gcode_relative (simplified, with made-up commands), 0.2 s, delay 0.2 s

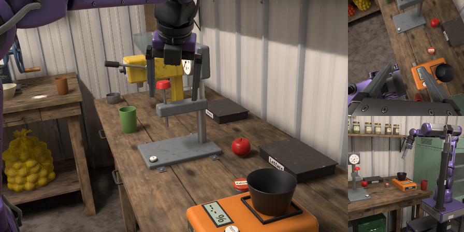R 408 170 351, 3 39 -92, 91 -39 -13, 80. Camera 201 -511 565, 27 90 -35, 95 -31 -7

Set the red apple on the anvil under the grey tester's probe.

G91 G1 X-9.5 Y12.5 Z13.6 A4.4 B2.3 C-0.9 S80.0
